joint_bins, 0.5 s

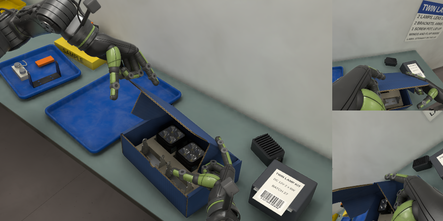R joints 42 35 -37 89 108 -46 35, 534 -47 164, -27 95 -14, 96 25 -13, 78, tips 15 -12 123, 43 118 116, 6 43 74, -10 40 66, -21 39 59. L joints 83 49 -51 123 76 -82 106, 453 88 307, 5 -73 -69, -94 -27 21, 72, tips 15 12 123, 15 -106 123, 6 -43 74, -10 -40 66, -22 -39 60. Torso joints 358. Base. Camera 185 -591 913, 33 65 -68, 89 -45 1

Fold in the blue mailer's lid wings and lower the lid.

130 129 126 129 131 128 153 206 128 128 128 129 128 128 128 128 128 128 128 128 128 128 128 141 57 100 95 94 112 163 191 128 128 128 128 128 128 128 128 128 128 128 128 128 128 128 128 128 128 128
